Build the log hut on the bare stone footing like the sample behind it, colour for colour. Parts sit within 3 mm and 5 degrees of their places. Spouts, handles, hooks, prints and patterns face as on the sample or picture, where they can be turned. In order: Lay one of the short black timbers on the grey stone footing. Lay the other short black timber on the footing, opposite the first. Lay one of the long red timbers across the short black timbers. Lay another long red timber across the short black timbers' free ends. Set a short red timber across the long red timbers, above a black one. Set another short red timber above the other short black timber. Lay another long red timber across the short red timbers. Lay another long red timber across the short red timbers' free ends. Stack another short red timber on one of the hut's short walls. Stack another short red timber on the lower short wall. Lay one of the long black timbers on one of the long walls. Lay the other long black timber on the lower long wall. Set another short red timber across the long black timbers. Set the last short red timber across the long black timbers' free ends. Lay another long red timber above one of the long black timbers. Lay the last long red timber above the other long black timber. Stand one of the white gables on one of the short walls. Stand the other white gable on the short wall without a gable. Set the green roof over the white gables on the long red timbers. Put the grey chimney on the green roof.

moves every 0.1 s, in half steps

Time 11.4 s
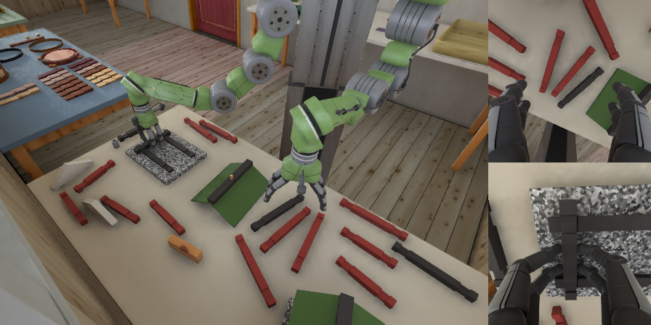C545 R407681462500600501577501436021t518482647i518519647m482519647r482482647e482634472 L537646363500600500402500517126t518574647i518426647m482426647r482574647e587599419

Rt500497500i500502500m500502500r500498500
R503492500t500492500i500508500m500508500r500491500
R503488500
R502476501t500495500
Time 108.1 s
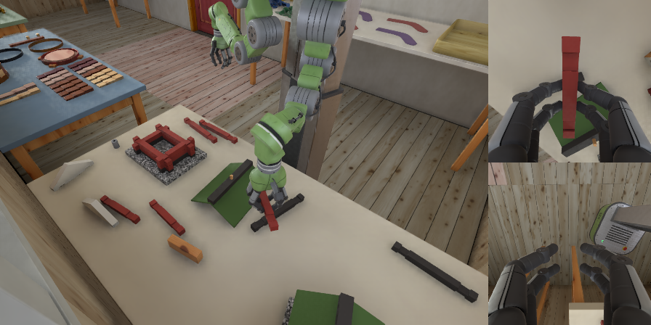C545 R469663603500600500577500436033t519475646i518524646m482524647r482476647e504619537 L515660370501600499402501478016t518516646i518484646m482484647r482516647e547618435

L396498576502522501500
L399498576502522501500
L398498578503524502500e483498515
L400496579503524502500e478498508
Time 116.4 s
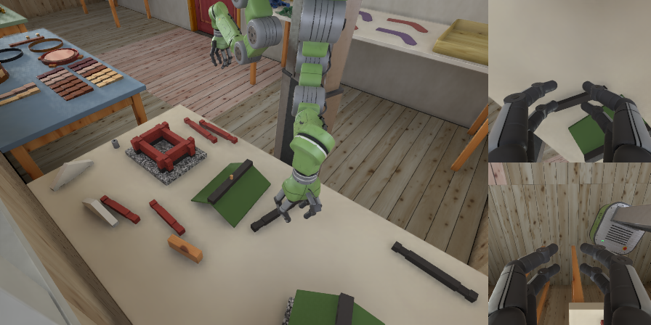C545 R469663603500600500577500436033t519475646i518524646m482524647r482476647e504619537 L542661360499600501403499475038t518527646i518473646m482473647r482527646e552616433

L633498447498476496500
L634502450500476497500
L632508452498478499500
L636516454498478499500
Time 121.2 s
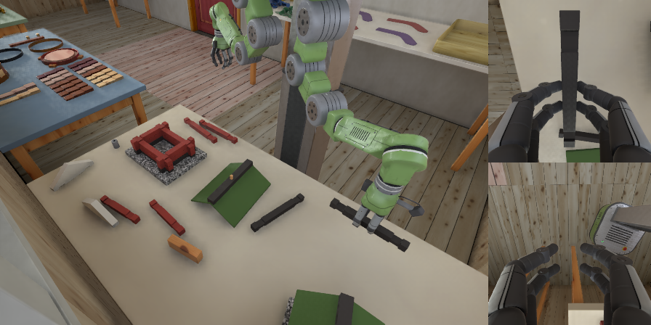C545 R470664603500600500577500436033t519475646i518524646m482524647r482476647e504619537 L584660354501600500432500427016t518516646i518483646m482484646r482516646e563615424

L381498544
L379498540
L377500536
L377500530
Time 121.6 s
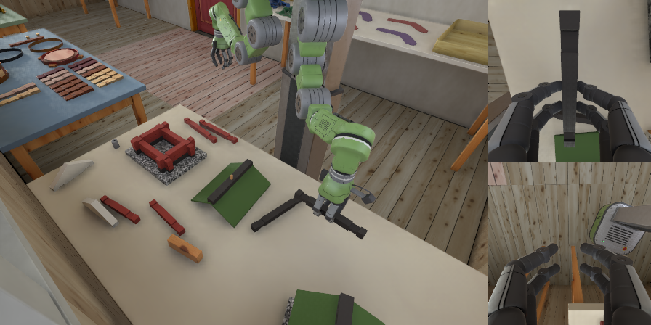C545 R470664603500600500577500436033t519475646i518524646m482524647r482476647e504619537 L562660361501600499432500426016t518516646i518483646m482484646r482516646e556618435

L377500530500498503500
L377498530
L378498531
Re500504500 L379498534e483498509
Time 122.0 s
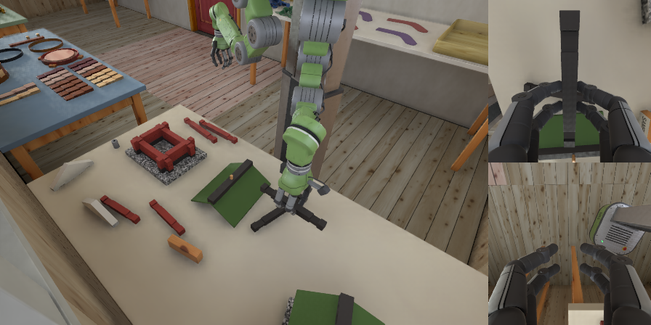C545 R470664603500600500577500436033t519475646i518524646m482524647r482476647e504619537 L533660368501600499433500426016t518516646i518483646m482484646r482516646e552620439

L379498540502498501500e484496508
L383498548e484502508
L387498556e484508508
Re500506500 L392498565e486500512
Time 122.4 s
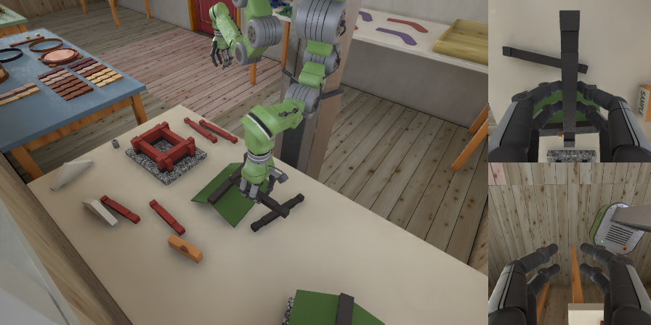C545 R470664603500600500577500436033t519475646i518524646m482524647r482476647e504619537 L509660378501600499434500425016t518516646i518483646m482484646r482516646e548619441

L397498572500498503500e486502512
L402498578e487506510
L406498584e484508510
L412498589e484502510
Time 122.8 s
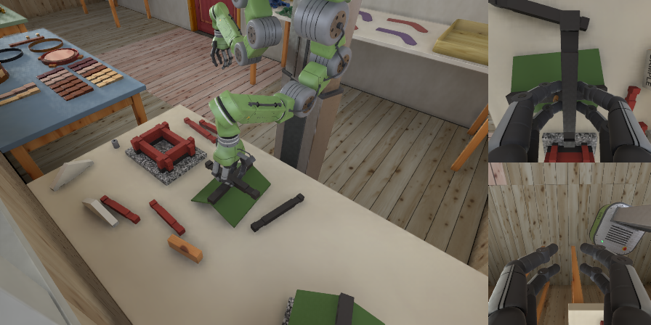C545 R470664603500600500577500436033t519475646i518524646m482524647r482476647e504620537 L489660395501600499434500425016t518516646i518483646m482484646r482516646e545619443

L414498593502498501500e481504508
L417498595e477506507
L419498596
L419498596e464502507
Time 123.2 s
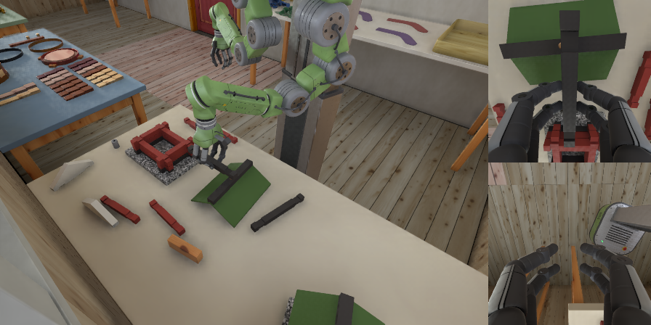C545 R470664603500600500577500436033t519475646i518524646m482524647r482476647e504620537 L472660414501600499435500424016t518516646i518483646m482484646r482516646e540619445

L419496596e458500508
L417498595503498502500e450500509
Re501496498 L416496594e440502511
Re501492498 L416496594e432504515
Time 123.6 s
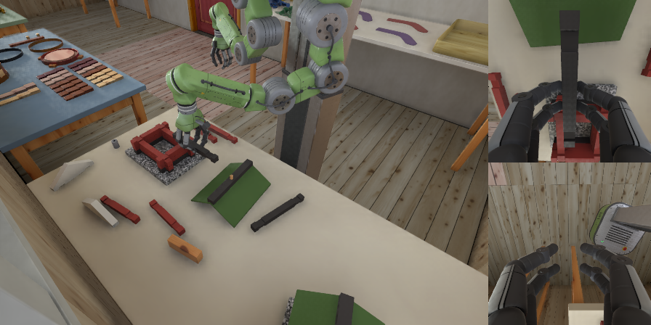C545 R469664603500600500577500436033t519475646i518524646m482524647r482476647e504619537 L455660433501600500436500423016t518516646i518483646m482484646r482516646e529618446

L414496593
L415500591500498503500
L419500589
L430506579
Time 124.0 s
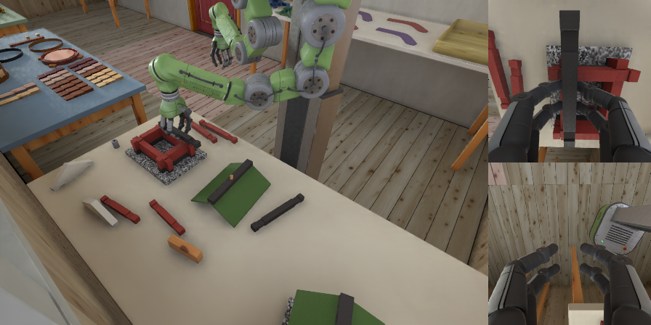C545 R469664603500600500577500436033t519475646i518524646m482524647r482476647e504619537 L438661452501600499436500423016t518516646i518483646m482484646r482516646e514617451

L444508565502500501500
L465506541
L483502522
hold
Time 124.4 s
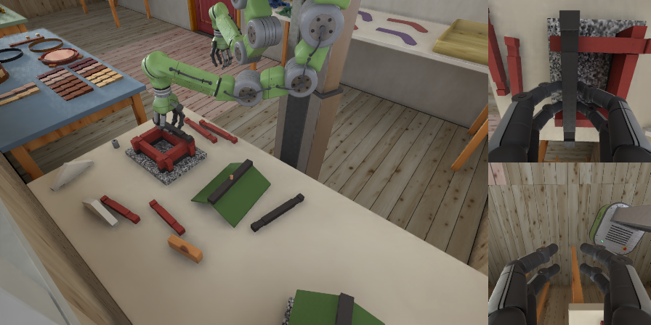C545 R469664603500600500577500436033t519475646i518524646m482524647r482476647e505619537 L431663460501600500436501423016t518516646i518483646m482484646r482516646e506616455

hold
hold
L501498498
hold
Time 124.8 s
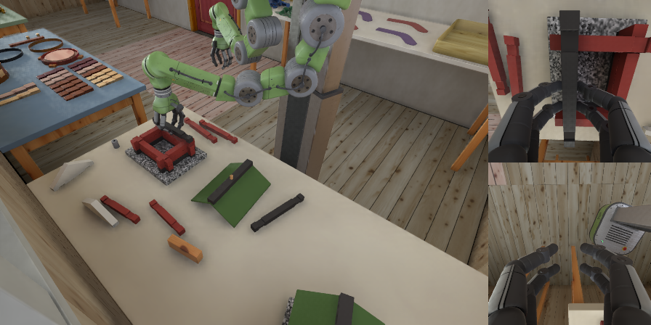C545 R469664603500600500577500436033t519475646i518524646m482524647r482476647e504619537 L431663460500600500436500423016t518516646i518483646m482484646r482516646e506616455

hold
L503496500
R504496498 L506496499
L507496498
R504496498
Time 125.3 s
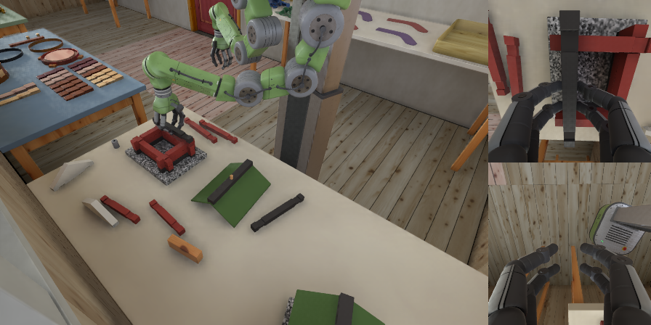C545 R469664603500600500577500436033t519475646i518524646m482524647r482476647e505619537 L431663460500600500436500423016t518516646i518483646m482484646r482516646e506616455

L504496498
R503496500
hold
L503498500
L502502501
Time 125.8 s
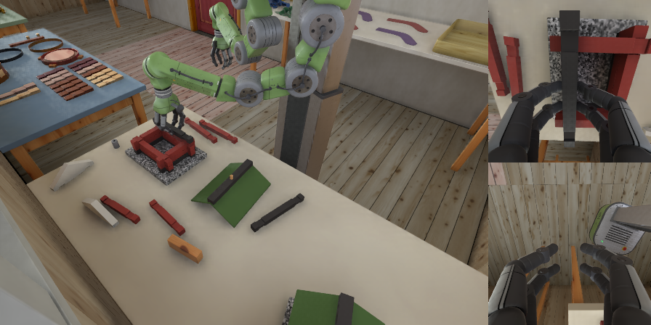C545 R470664603500600500577500436033t519475646i518524646m482524647r482476647e505619537 L431663460500600500436500423016t518516646i518483646m482484646r482516646e506616455

L502506501498502499500
L503508500
L503508500
L503508500
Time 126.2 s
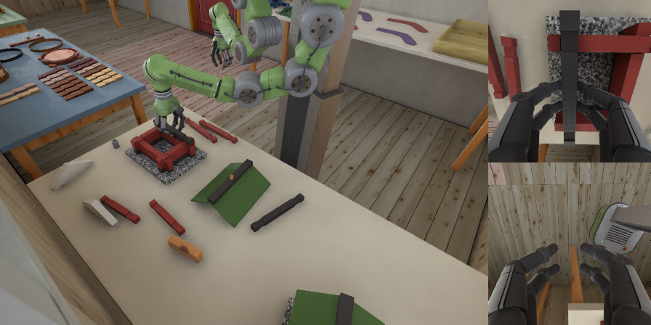C545 R470664603500600500577500436033t519475646i518524646m482524647r482476647e505619537 L431666460501600499436500423016t518516646i518483646m482484646r482516646e506617455

L503508500
L503508500
L503506500
hold
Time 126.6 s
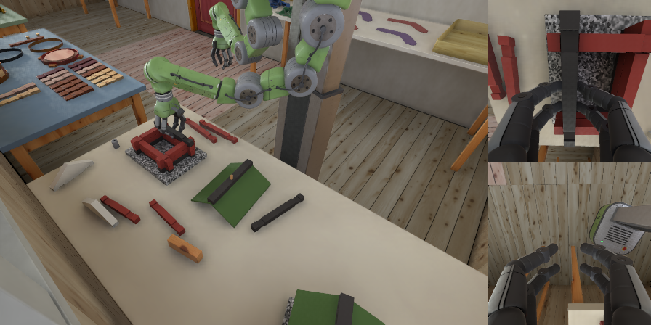C545 R470664603500600500577500436033t519475646i518524646m482524647r482476647e505619537 L431668460501600499436500423016t518515646i518483646m482484646r482516646e506618455

L501502498
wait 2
L504498498
Lt500494498i500509497m500510497r500491497
Lt500499500i500501500m500501500r500499500
L503496500t500501500i500499500m500499500r500501500
Lt500502500i500499500m500499500r500501500
Lt500502500i500498500m500498500r500502500
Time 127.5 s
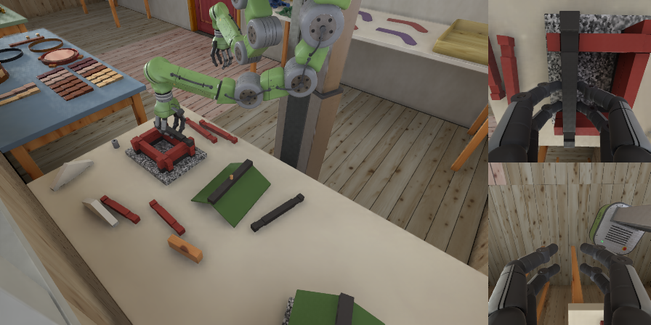C545 R470664603500600500577500436033t519475646i518524646m482524647r482476647e505619537 L431668460501600499436500423021t518518646i518481646m482482647r482518646e506618455

Lt500503500i500497500m500498500r500502500
Lt500508500i500492500m500490500r500509500
L503492500m500492500r500508500
L504484498t500506500
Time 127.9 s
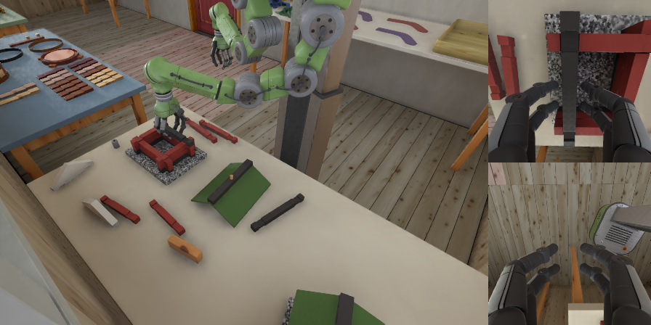C545 R470664603500600500577500436033t519475646i518524646m482524647r482476647e505619537 L431667460501600499436500423035t518525646i518474646m482474647r482526646e506618455

L504472498
L513462490500498500500
L527458478500494500500
L551464458502486501500
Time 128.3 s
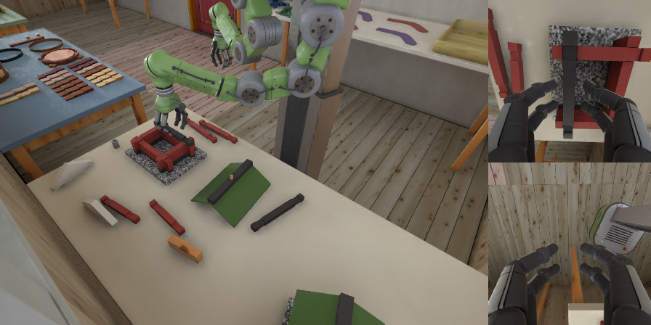C545 R469664603500600500577500436033t519475646i518524646m482524647r482476647e505619537 L434660457501600500438500422038t518527646i518473646m482473647r482527647e508616454

L575480437500478500500
L592494419500474500500
Re500506500 L601498411500472500500e590508477
Re500508500 L600498406500470497500e587500480
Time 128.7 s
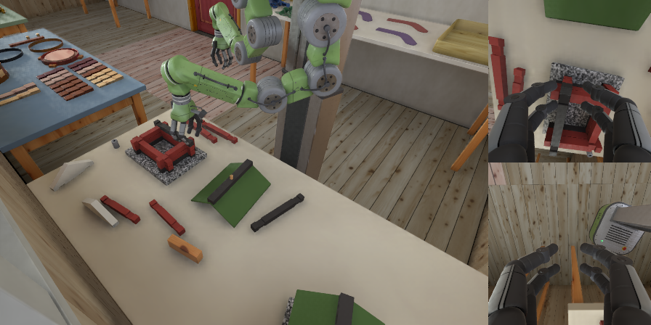C545 R470664602500600500577500436033t519475646i518524646m482524647r482476647e505619537 L453659440499600500454500411038t518527646i518473646m482473647r482527647e524619449

L597498403500470497500
L593500398500470497500
L589500394498470499500
L586498392498470499500
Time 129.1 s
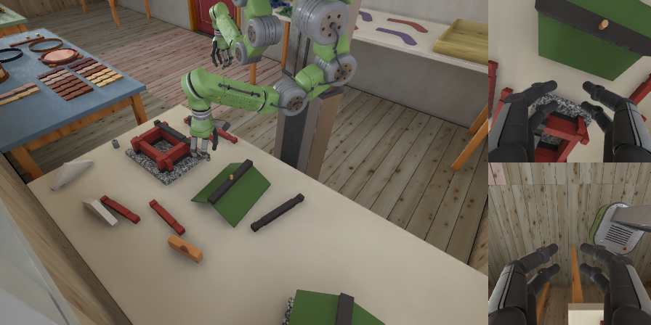C545 R470664603500600500577500436033t519475646i518524646m482524647r482476647e504619537 L471659419499600500474500403038t518527646i518473646m482473647r482527647e538619446

L584498390498470499500
R503496500 L584498390498470499500
L587498393498470499500
L592498397498470499500
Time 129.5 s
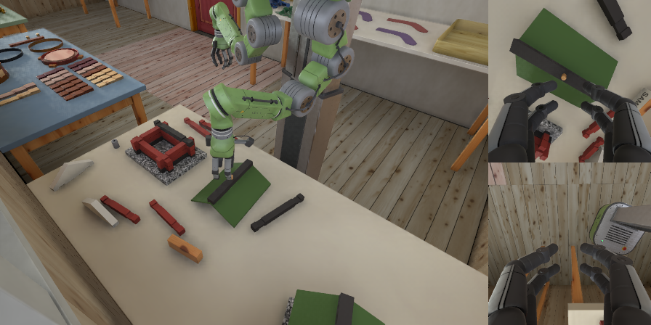C545 R470664602500600500577500436033t519475646i518524646m482524647r482476647e505619537 L488659397499600500495500400038t518527646i518473646m482473647r482527647e545619444

L597500403498470499500
L603500411498468499500
L610500419500468497500
L617504426500470497500
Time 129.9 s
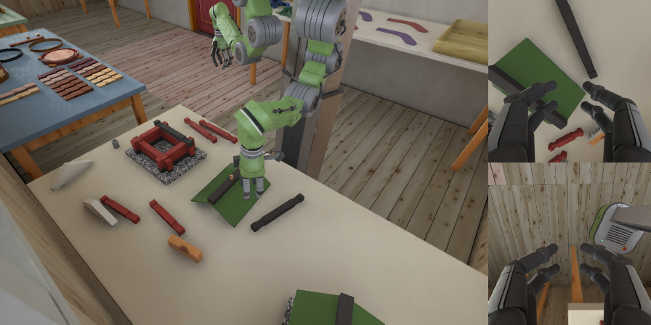C545 R470664602500600500577500436033t519475646i518524646m482524647r482476647e505619537 L510659379499600501517501402038t518527646i518473646m482473647r482527647e548618442

L623512434498470499500
L627520445498470499500
L629528456498470499500
L631534466500470497500
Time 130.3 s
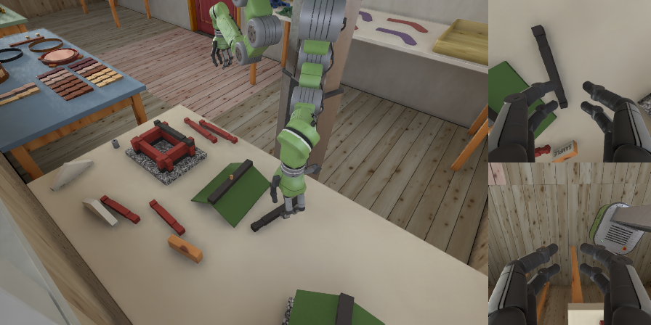C545 R470664602500600500577500436033t519475646i518524646m482524647r482476647e505619537 L536664368499600501538501407038t518527646i518473646m482473647r482527647e551620440

L635538477500470497500
L638536487498470496500
L638536499497470498500
L634536514498470499500
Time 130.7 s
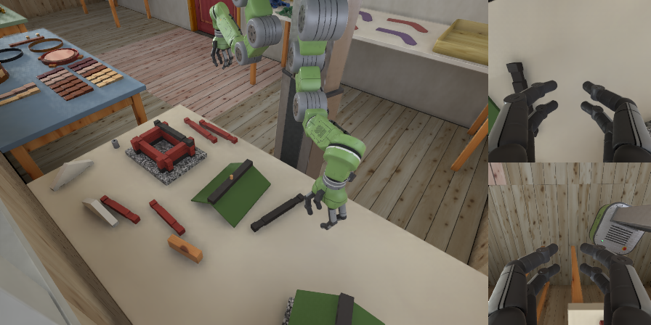C545 R470664602500600500577500436033t519475646i518524646m482524647r482476647e505619537 L564672366499600500557501418038t518527646i518473646m482473647r482527647e555624441

L633538528500470497500
L620534541500472497500
L600530551500474497500
L571522546500480497500
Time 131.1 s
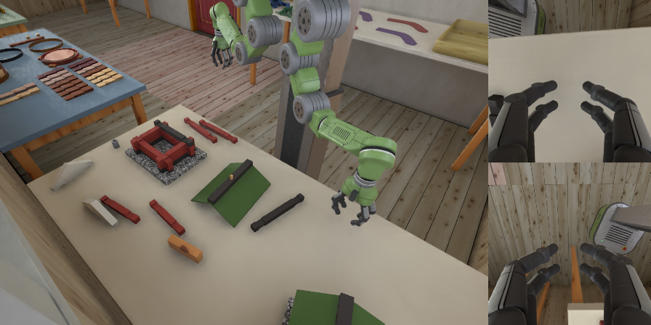C545 R470664602500600500577500436033t519475646i518524646m482524647r482476647e505619537 L586679375499600500572501430038t518527646i518473646m482473647r482527647e557627444

L541512532501488498500
L518504516
hold
hold
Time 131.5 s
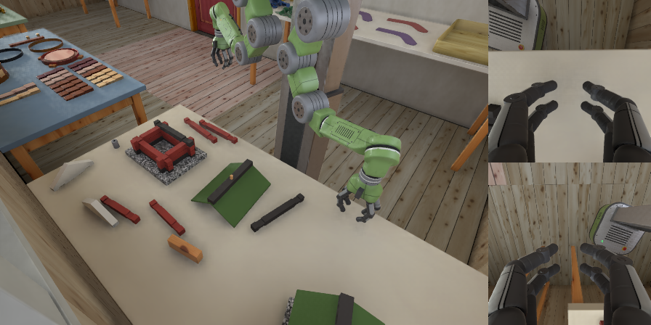C545 R470664602500600500577500436033t519475646i518524646m482524647r482476647e505619537 L590681378499600500574500433038t518527646i518473646m482473647r482527647e557628446

hold
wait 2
L499500502
hold
hold
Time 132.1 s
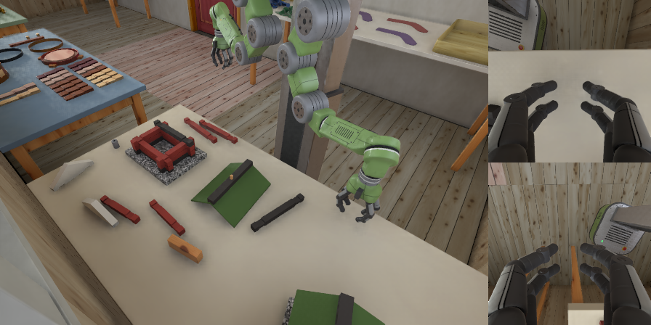C545 R470664602500600500577500436033t519475646i518524646m482524647r482476647e505619537 L590681378500600500574500433038t518527646i518473646m482473647r482527647e557628446

hold
R500494500 L500494500
R500482500e500488500 L500482500e499488502
R500468500e500472500 L500466500e499472502
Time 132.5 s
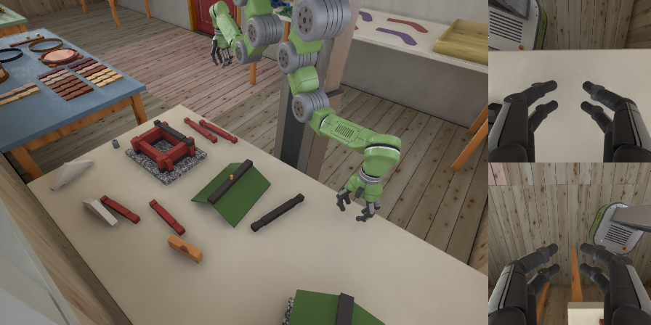C545 R470661602500600500577500436033t519475646i518524646m482524647r482476647e505618537 L590679378500600500574500433038t518527646i518473646m482473647r482527647e557627446

R500454500e500460500 L500452500e499460502
R500444500e499454502 L500444500e499456502
R500444500e499452502 L502444501e499454502
R502450501e500456500 L502450501e499454502
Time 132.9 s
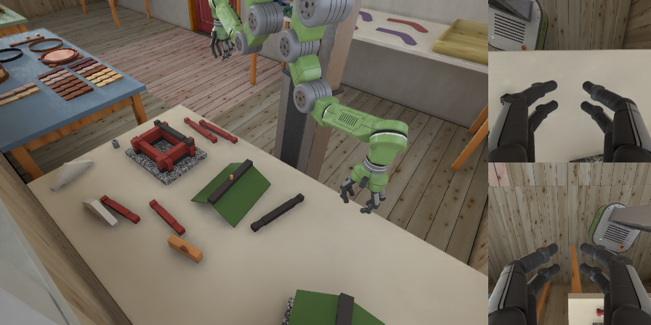C545 R470651602500600500577500437033t519475646i518524646m482524647r482476647e504608537 L590668378500600500574500433038t518527646i518473646m482473647r482527647e557618446

R502454501e500458500 L500452500e499456502
R500452500e500458500 L500454500e499456502
R500450500e500456500 L500452500e499456502
R500452500e500456500 L500452500e499456502
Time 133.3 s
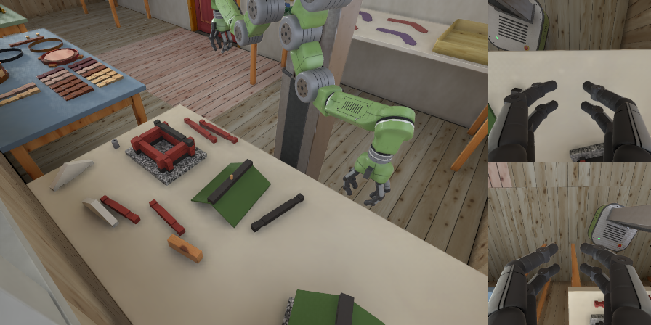C545 R470641602500600500577500436033t519475646i518524646m482524647r482476647e504599537 L590658378500600500574500433038t518527646i518473646m482473647r482527647e557608446

R502460501e500460500 L500456500e499458502
R500474500e501472498 L500472500e498468503
hold
hold
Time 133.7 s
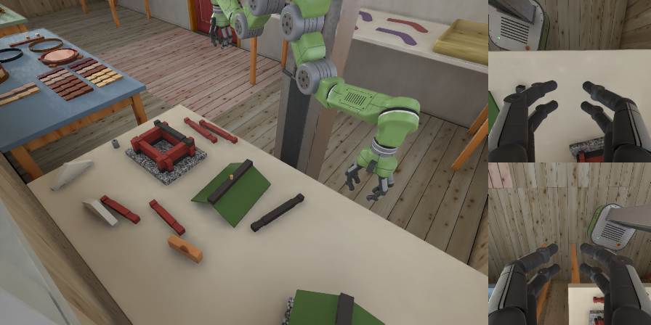C545 R470637602500600500577500436033t519475646i518524646m482524647r482476647e505592537 L590654378500600500574500433038t518527646i518473646m482473647r482527647e557601446

hold
hold
hold
B502500498
B510499491
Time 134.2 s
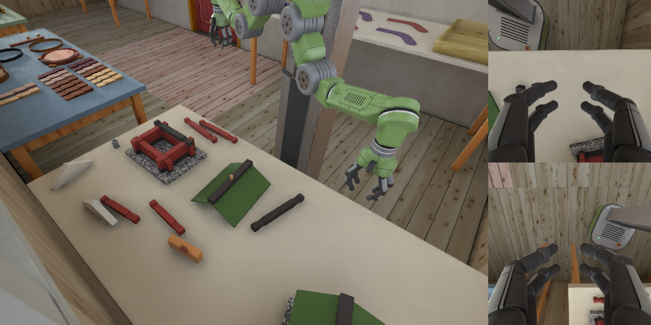C545 R470637602500600500577500436033t519475646i518524646m482524647r482476647e504592537 L589654378500600500574500432038t518527646i518473646m482473647r482527647e557601446

B524497478
B538495466
B548494458
B551493455
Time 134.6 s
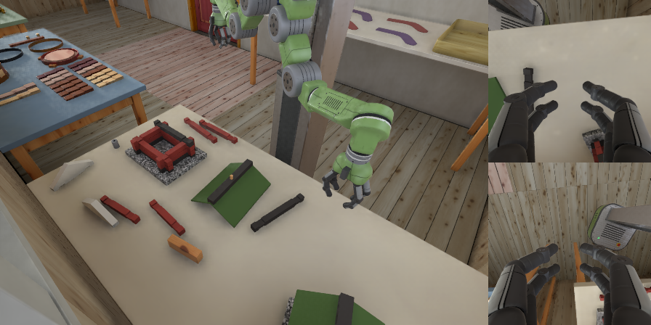C545 R467636604499600500571500430033t519475646i518524646m482524647r482476647e495592535 L567654369499600500568501426038t518527646i518473646m482473647r482527647e539601440

B547494458
B536495467
B522497480
hold
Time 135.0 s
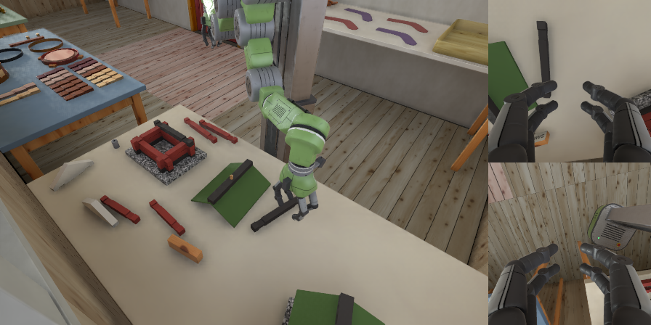C545 R459637604501600500564500423033t519475646i518524646m482524647r482476647e483592534 L535654361501600501560500420038t518527646i518473646m482473647r482527647e518601435

hold
hold
hold
hold
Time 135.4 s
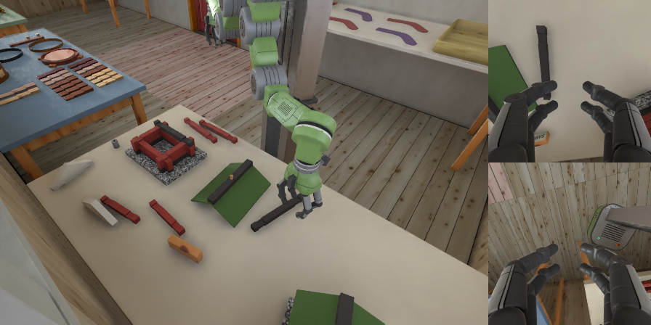C545 R463637605499600500564500423033t519475646i518524646m482524647r482476647e483592534 L539654362499600500560500420038t518527646i518473646m482473647r482527647e518601436

L488498499
hold
hold
hold
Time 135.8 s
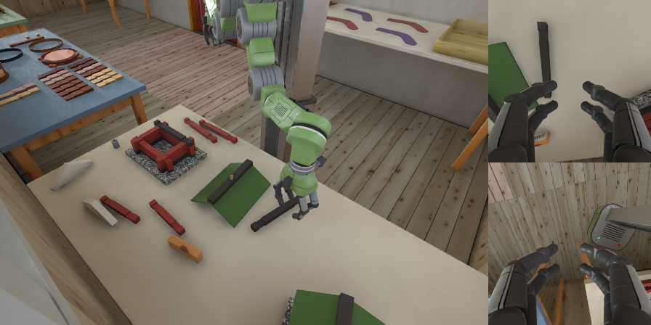C545 R460637605500600500564500423033t519475646i518524646m482524647r482476647e483592534 L536654362500600500560500420038t518527646i518473646m482473647r482527647e518601435

hold
L501502508
L494512518
L483530540
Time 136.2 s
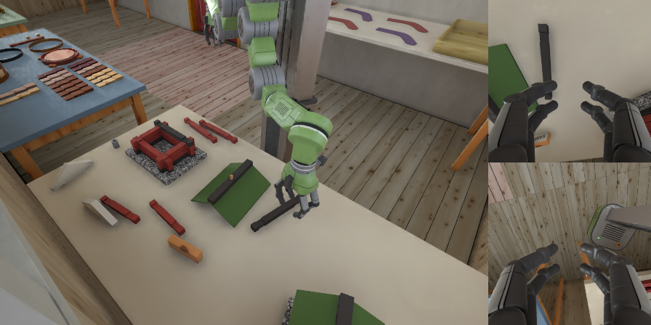C545 R462637605500600500564500423033t519475646i518524646m482524647r482476647e483592534 L537655364500600500560500420038t518527646i518473646m482473647r482527647e517601437

L476550563
L475566574
L477574568
L486572547
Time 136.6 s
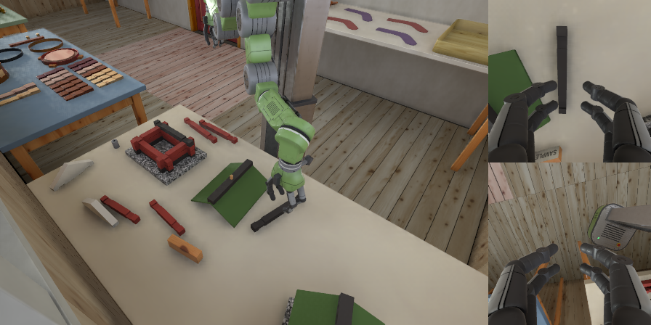C545 R461637605500600500564500423033t519475646i518524646m482524647r482476647e483592534 L532668377500600500560500420038t518527646i518473646m482473647r482527647e514605451

L493562522
L498540506
L500520500
L501506498
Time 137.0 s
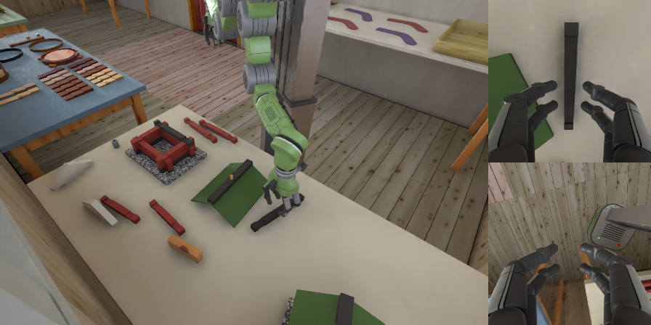C545 R461637605500600500564500423033t519475646i518524646m482524647r482476647e483592534 L531678380500600500560500420038t518527646i518473646m482473647r482527647e513607454

hold
hold
L500506500t500498500i500502500m500502499r500498500
L500518500i500503500m500505499r500496500
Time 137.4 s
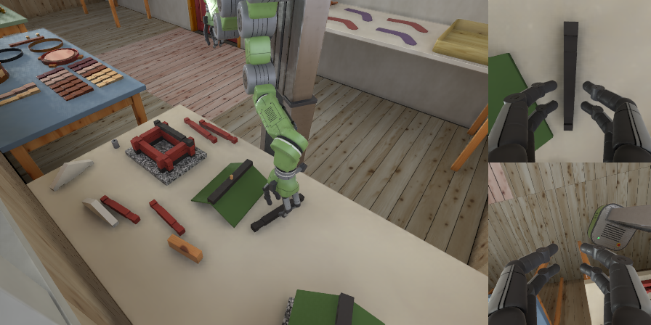C545 R461637605500600500564500423033t519475646i518524646m482524647r482476647e483592534 L531679380500600500560500420038t518527646i518473646m482474647r482527647e513607454

L500528500t500494498i500509498m500511497r500490497
L500532500498500499500t500499500i500501500m500501500r500498500
L500528500i500499501m500497501r500502501
L500518500
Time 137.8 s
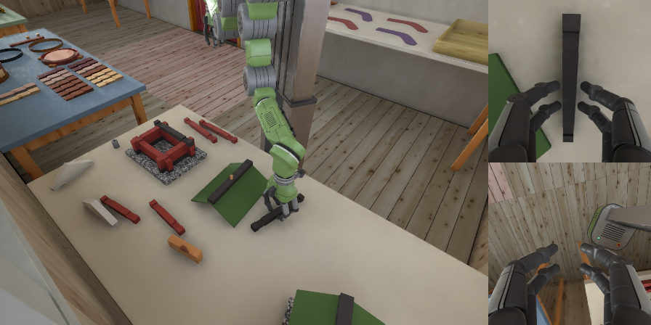C545 R461637605500600500564500423033t519475646i518524646m482524647r482476647e483592534 L531685380500600500560500420031t518524646i518477646m482478646r482522646e513608454

hold
L502500501
hold
hold
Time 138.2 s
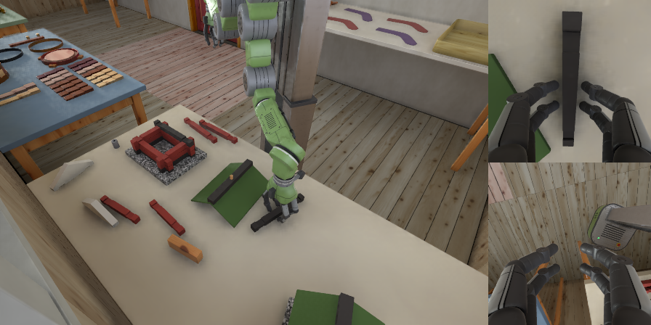C545 R461637605500600500564500423033t519475646i518524646m482524647r482476647e483592534 L531686380500600500560499420033t518525646i518476647m482476647r482524647e513609454

Lt500498500i500503500m500503500r500497500
L500500500t500493500i500509500m500508500r500494500
Lt500490500i500505500m500510500
Lt500496500i500505500m500505500r500494500
Lt500496500i500505500m500504500r500494500
